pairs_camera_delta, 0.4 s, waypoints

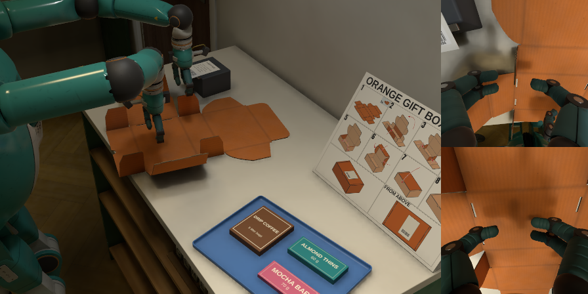R -184 -36 1555, 0 80 60, -32 -57 76, 48, tips 0 -33 130, 12 32 130, -12 32 130. L -110 -177 1675, 2 80 59, 31 56 -77, 48, tips 0 33 130, 12 -32 131, -12 -32 131. Base. Camera 947, -1 -80 -60

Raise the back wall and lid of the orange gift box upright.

R: position x=-1 y=+0 z=+5 rotation rx=+0.1 ry=+0.2 rz=-0.2 grip=-1 thumb thumb_x=+0 thumb_y=+0 thumb_z=+0 index index_x=+0 index_y=+0 index_z=+0 middle middle_x=+0 middle_y=+0 middle_z=+0 | L: position x=+0 y=+5 z=+2 rotation rx=+0.4 ry=+0.0 rz=-0.1 grip=-1 index index_x=+0 index_y=+0 index_z=+0 middle middle_x=+0 middle_y=+0 middle_z=+0 | base forward=+0 left=+0 turn_left=+0.0
